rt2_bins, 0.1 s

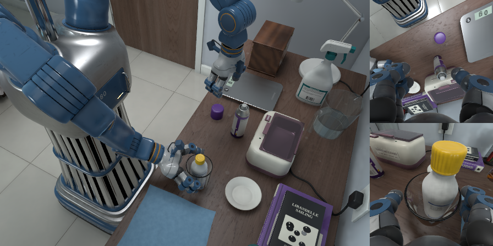R 557 -97 871, 85 31 -42, 35 -94 0, 97, tips 0 -61 116, 15 59 117, -15 59 118. L 539 129 1026, 0 0 -100, 35 94 0, 67, tips 0 46 116, 15 -44 117, -15 -44 117. Camera 721 -500 1631, -28 56 -78, 88 47 1

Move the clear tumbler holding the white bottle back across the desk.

0 128 128 128 128 128 128 37 128 128 128 128 128 128 128 129 128 128 128 128 128 128 130 104 128 128 128 128 128 128 128 128 128
